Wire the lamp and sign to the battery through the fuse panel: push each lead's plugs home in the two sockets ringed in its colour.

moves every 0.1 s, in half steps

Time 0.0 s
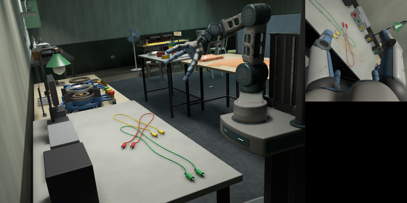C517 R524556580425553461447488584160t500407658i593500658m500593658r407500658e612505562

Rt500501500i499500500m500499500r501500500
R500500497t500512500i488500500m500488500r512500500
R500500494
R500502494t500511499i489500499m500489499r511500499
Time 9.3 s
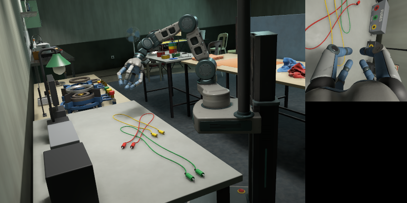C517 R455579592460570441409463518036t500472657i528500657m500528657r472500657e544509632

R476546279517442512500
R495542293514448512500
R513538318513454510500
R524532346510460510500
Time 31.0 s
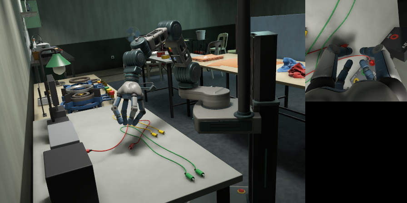C517 R464593507483587453413464465037t500472658i528500657m500528657r472500657e518514587

R497496600473486507500
R497504586476490507500
R496512562482492504500
R496518540489496503500
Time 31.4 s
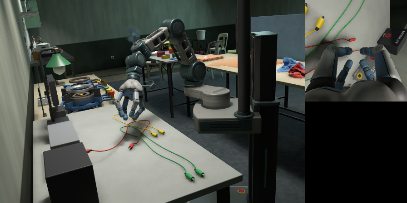C517 R464594523483577439418455465037t500472658i528500657m500528657r472500657e523512603

R497518517
R499512504
hold
hold
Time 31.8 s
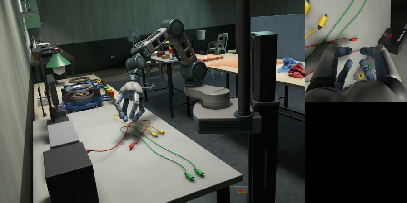C517 R463597524483577438418454466037t500472658i528500657m500528657r472500657e522513604

hold
R500500500
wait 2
R502520479493498501500
R505542456484498504500
R507552446482500504500
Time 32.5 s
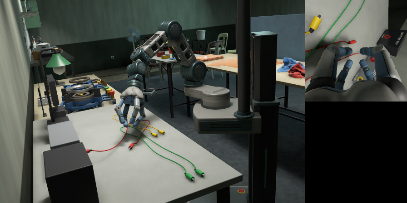C517 R464602518483572433419451468037t500472658i528500657m500528657r472500657e519514602

R507550446480500505500
R508550448480500505500
R507550449483500505500
R504544463489500503500
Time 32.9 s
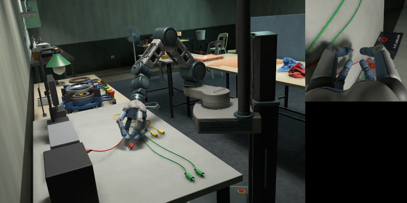C517 R465612507481563424420445475037t500472658i528500657m500528657r472500657e512521594

R500534480t500501500
R499524493t500504498i495500498m500495498r505500498
R499518499t500504500i496500500m500495500r504500500
R500514500t500502499i497500499m500497499r502500499
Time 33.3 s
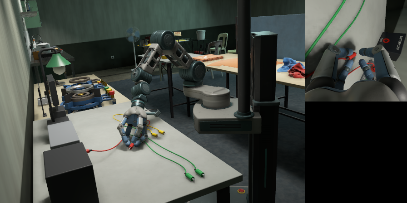C517 R465617506481562424421445475031t500475657i525500657m500525657r475500656e509525591

R500510500t500503499i495500498m500495498r504500498
R500510500t500505498i492500497m500492497r507500497
R500510500
Rt500502500
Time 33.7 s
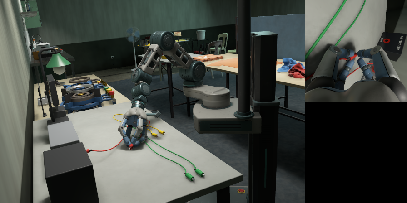C517 R465618506481561423421444476019t500480655i517500654m500517654r479500654e508525590

Rr503500499
hold
hold
R500500500t500502499i498500499m500498499r506500498
R500490497t500503499i497500499
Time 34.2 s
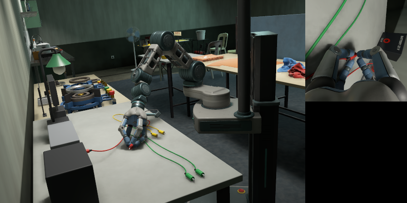C517 R465618506481562424420445475017t500480656i516500654m500516654r479500655e508525590

R500474486t500504499i496500499m500497499r508500498
R502460473t500502500i501500501m500501501r504500500e524492499
R502456451500508500500t500501500i505500502m500505502r500500501
R503458434500520500500t500501500
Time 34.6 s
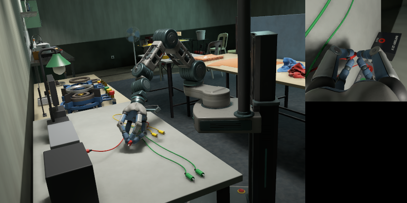C517 R465611500479562424420445477018t500479656i515500654m500516654r479500656e512523589

R503466417500530500500i503500501m500503501r502500499
R503470411501536501500
R503472408500538503500t500502499i499500500m500499500r504500498
R502478407499538501500t500503498i498500499m500497499r505500497
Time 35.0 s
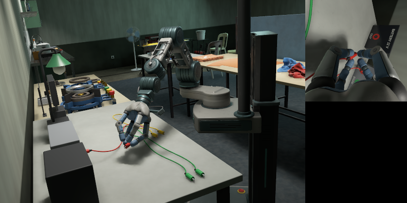C517 R465605482462562431417445496021t500479657i518500655m500519655r479500656e519521577

R500486405499540501500t500504498i497500499m500496499r506500497
R498488405501540501500t500505498i496500498m500496498r507500497
R496492404501540501500t500505498i496500498m500496498r507500497
R492494405499540501500
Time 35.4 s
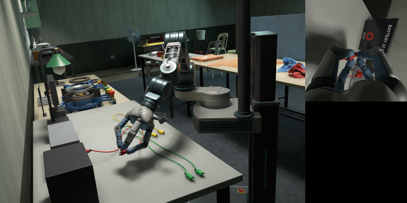C517 R464602460443562446419445522015t500480656i514500653m500514653r480500655e522526556

R489498405499540501500t500506498i497500499m500497499r508500497
R485502406500538503500
R480508416501536501500
R477512430501530501500
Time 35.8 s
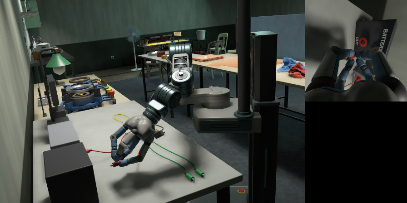C517 R460603442431562463428445542013t500480656i512500652m500512653r480500656e524537530

R477512453499522501500
R478510471499514501500
R482506487t500504498i501500501m500501501r507500497
R490504493t500501499i505500502m500505502r503500498
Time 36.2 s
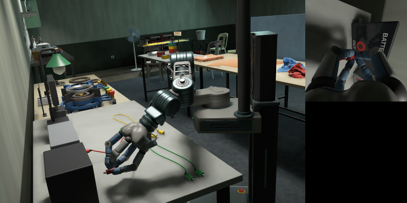C517 R456605436428562469432445548014t500480656i513500653m500513653r480500656e524544518

Rt500501500i506500503m500506503r502500500
Rr502500499
hold
Rt500503499i499500500m500500501r504500499
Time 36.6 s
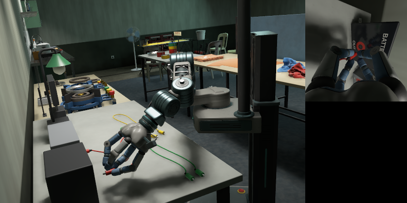C517 R456605436428562469432444548020t500479657i518500655m500518656r479500656e524545518

hold
hold
R486506488500504500500t500505497i496500498m500495497r508500496
R472512477500506500500t500509496i491500496m500490495r513500494
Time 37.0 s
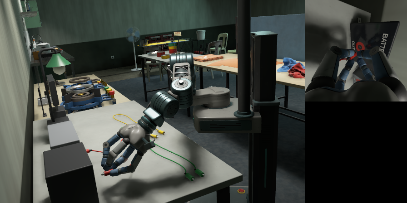C517 R454605435427562470433445549016t500480656i515500654m500515655r480500656e523545516

R472514474
R478508483t500509496i493500496m500493496r514500493
R483502491
R487502493t500508497i497500498m500497498r513500494
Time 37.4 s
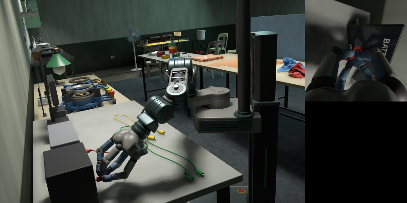C517 R449607431427562471433444550011t500481656i510500652m500511652r480500656e521549511

R490500496t500507497r512500494
R492498497
R492498497
R492500497t500508496i496500498m500496498r513500493
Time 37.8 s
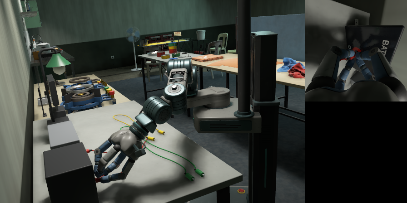C517 R448607430427562471433444549011t500481656i511500652m500511652r480500656e521550510

R490500498t500510495i493500496m500493496r516500491
R489500503t500512494i490500495m500491495r519500490
R490500501t500514493i487500492m500487492r523500487
R493500498t500517491i484500489m500484489r526500484
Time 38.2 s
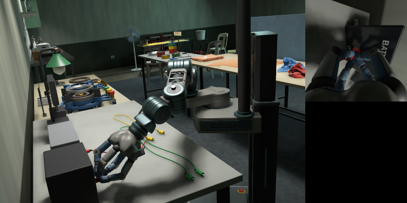C517 R448607430427562471433445549009t500481656i509500652m500510652r481500655e520550510

R492500500t500518490i482500487m500482487r529500482
Rr528500483
Rt500518490
Rt500519489i481500487m500481487r529500481
hold
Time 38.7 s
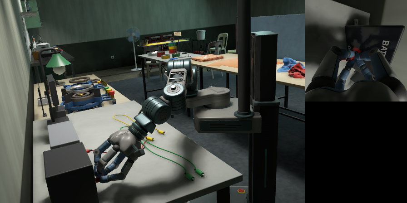C517 R448607430427562471433445549008t500482655i509500651m500509651r482500655e520550510

Rr530500481
Rt500519489i480500486m500480486
hold
Ri481500486m500481486
R493500498t500513493i489500492m500489492r522500487
R496500499t500500499i505500501m500505501r505500497
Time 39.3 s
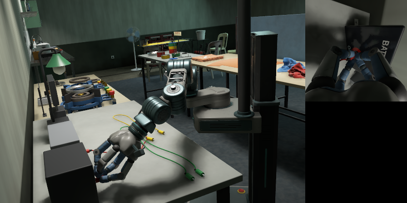C517 R448607430427562471433445549008t500482655i509500651m500509651r481500655e520550510

R496498499t500491502i518500506m500517506r492500502
Rt500490502i518500506m500518506r490500502
R497498500t500491503r490500503
Rt500496501i510500503m500509503r495500501
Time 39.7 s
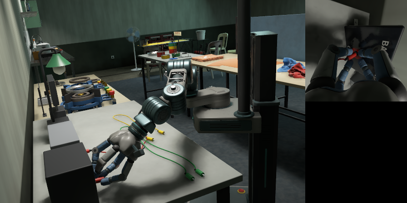C517 R447607430427562471433445549029t500473657i521500655m500521655r474500657e520550510

R496498501t500499500i509500503m500508503r499500500
R497498503t500501500i509500504m500509503
R500498503t500501500i510500504m500510503e500508503
R504498504i510500503m500510503e503504509
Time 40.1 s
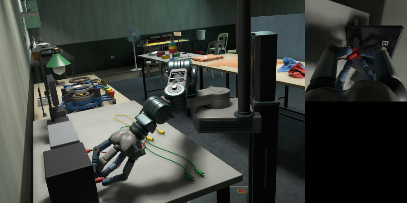C517 R448607430427562471433444549035t500471658i524500656m500525656r472500657e521551510

R511506509500498500500i510500502
R517512512500496500500t500504500i501500501m500500501r504500500
R514514509t500507497i488500496m500489496r509500497
R508512503t500513494i475500490m500477490r519500492
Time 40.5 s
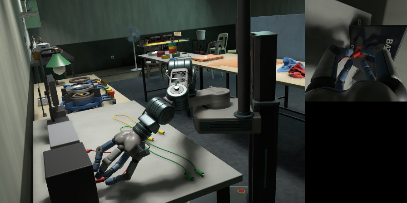C517 R451608432427561469432444548038t500474658i531500658m500531659r473500657e522550513

R503510500t500504501i490500500m500489500r508500501
Rt500505503m500494503r499500503
Rt500499503m500504504r491500503
R499500501t500504500i499500501m500499501r492500501
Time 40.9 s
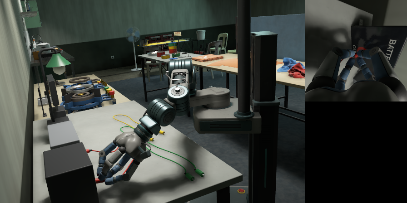C517 R451610432427562469432444548016t500482658i518500657m500517657r480500657e522551513

Rt500509495i486500493m500487493r516500493
Rt500517490i474500484m500473484r531500484
Rt500498501i501500501m500501501r502500501
Rt500504499i495500498m500494497r505500497
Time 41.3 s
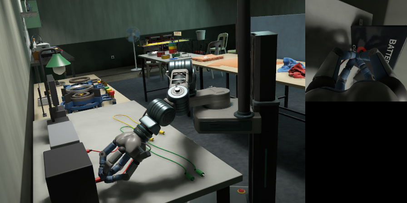C517 R451610432427562469432444548006t500486655i510500654m500511655r483500656e522551513

Rt500512493i484500490m500482489r518500489
Rt500519489i475500483m500474482r527500482
R499498499t500515492i481500488m500479487r521500487
R494496497t500511495i486500492m500484491r516500491
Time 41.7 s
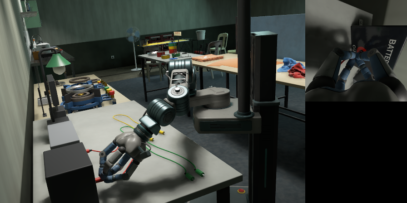C517 R451610432427562469432444548004t500488655i508500653m500510654r484500655e522551513

R490496498
R483498500t500512493i484500490m500482489r518500489
R479500501t500513492i483500489m500481488r520500488
R473500501t500514492i482500488m500480487r521500488
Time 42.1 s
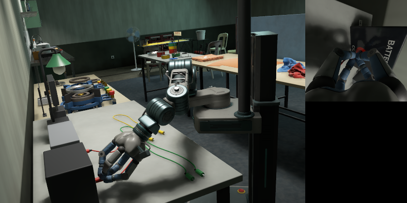C517 R451609431428562469432445548004t500487655i509500654m500510655r484500655e521550512

R472502499i483500489
R472504499i481500487m500479486r521500487
Rr522500487
R474502502t500515492
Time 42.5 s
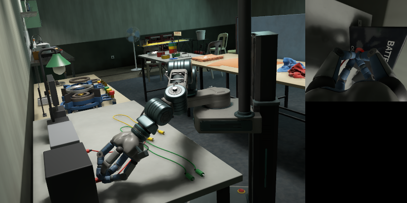C517 R450609431428562469431445547004t500487655i508500653m500510654r484500655e520551512

Ri481500487m500478486
hold
hold
R479502504
R484502504
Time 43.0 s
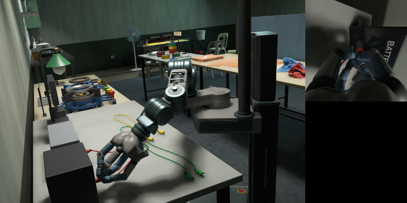C517 R450609431428562469431445547004t500487655i508500653m500510654r484500655e520551512

R489502503
R494502503
R500502503
R503502503t500514492i482500488m500479487
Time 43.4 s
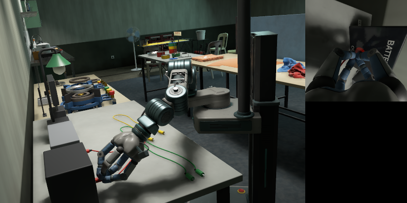C517 R450609431428562469432445548004t500488655i508500654m500510655r484500655e521551512

Rm500480487r521500488
R503502500
Rt500513493i483500490m500481488r520500489
hold
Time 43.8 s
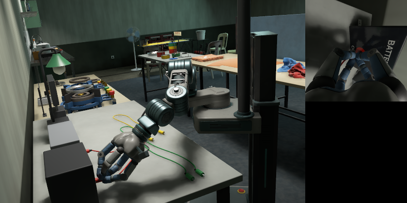C517 R450609431427561469433444549004t500488655i508500654m500511655r484500655e521551512

Rt500512493i484500490r519500489
Rt500506496i492500494m500490493r512500493
R500498500t500494500i507500501m500505500r499500499
Rt500486502i518500504m500516503r490500502
R501496501t500485502i518500504m500516503r488500502
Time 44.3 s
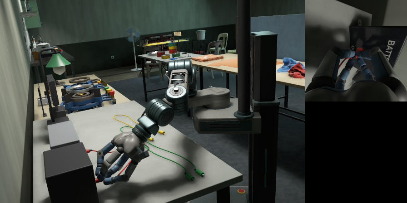C517 R450609431427562469432444548022t500478657i519500656m500519656r479500656e521551512

R503494503t500488502r489500502
R504492504t500496501r495500501
Rr499500500
Rt500501500m500501500
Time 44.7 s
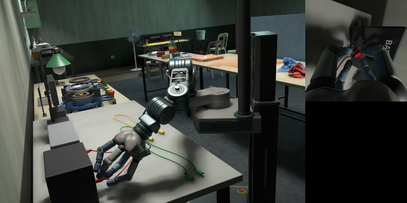C517 R451608431428562469432444548037t500472658i528500658m500528657r471500657e522550512

hold
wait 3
R506496503
R511490506
R520482509
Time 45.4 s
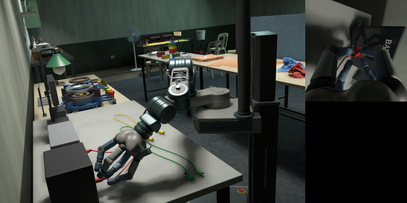C517 R452608432428562469432444548037t500472658i528500658m500528657r472500657e522549513

R525478512500498500500
R531478512503492494500
R532480513504484490500
R532482513509476486500
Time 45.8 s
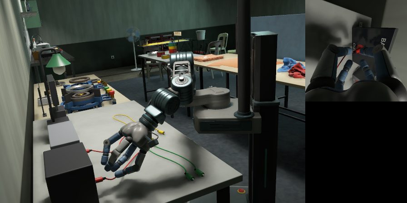C517 R458603434431564466428446543037t500472658i528500658m500528657r472500657e524543519

R532484513510472482500
R532484513512468480500
R534486515513466482500
R534488515514466483500
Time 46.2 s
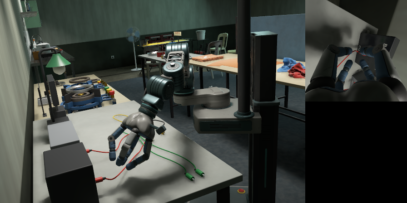C517 R466600437448575459414453521037t500472658i528500658m500528657r472500657e520535529

R534490512514466483500
R534492512513466485500
R534492512513464488500
R534494512513464490500
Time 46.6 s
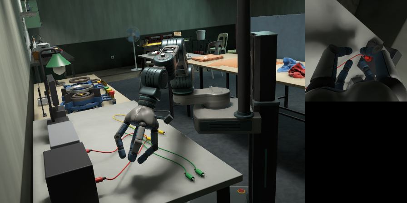C517 R474599440467583456408461495037t500472658i528500658m500528657r472500657e517531535

R534496512511464492500
R537496512510462493500
R535498513509462495500
R535498513506462497500e490504521
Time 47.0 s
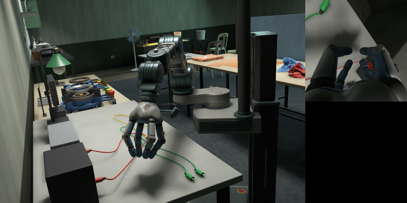C517 R481598442481588456411465470037t500472658i528500658m500528657r472500657e515529539

R537500512501460499500e490502521
R537500512499460499500
R535502511496462499500
R537504509494462500500
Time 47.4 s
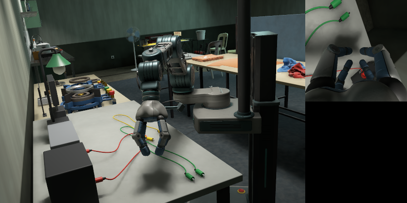C517 R490598444496588452425466443037t500472658i528500658m500528657r472500657e513529544

R537504512493462498500
R537506509489462497500
R534508509486462497500
R537512509486464497500
